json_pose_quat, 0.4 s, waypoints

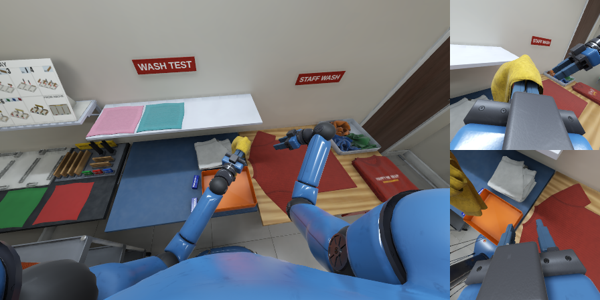R 579 -342 1166, 44 43 -79, 70 -71 0, 46. L 547 -143 1199, 80 -60 6, -60 -80 -2, 7. Base. Head -6 52. Camera 105 -8 1761, 61 -7 -79, -11 -99 0
{"right": {"position": [0.579, -0.342, 1.166], "rotation": [0.123, -0.875, -0.357, -0.303], "gripper": 0.046}, "left": {"position": [0.547, -0.143, 1.199], "rotation": [0.224, 0.650, -0.222, 0.691], "gripper": 0.007}, "base": [0.000, 0.000, 0.000], "head": [-0.106, 0.906]}

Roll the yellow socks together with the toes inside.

{"right": {"position": [0.580, -0.342, 1.166]}, "left": {"rotation": [0.226, 0.653, -0.221, 0.688], "gripper": 0.000}, "head": [-0.105, 0.908]}
